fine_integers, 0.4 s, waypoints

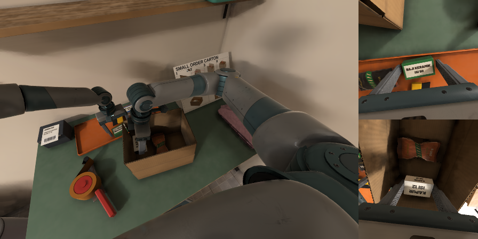R 446 29 960, 2 24 -97, -100 7 0, 79. L 653 132 832, -1 1 -100, -21 98 1, 107. Base. Head -22 52. Camera 128 -28 1482, 57 -23 -79, -37 -93 0
44606,2881,95976,-20131,21661,2440,7949,65349,13168,83230,3274,-31182,-156,10705,0,0,0,-3833,9064

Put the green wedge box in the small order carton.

44472,2893,85386,-20100,21632,2433,7346,65287,13120,82190,3282,-31254,-81,8530,7,1,1,-3825,9062
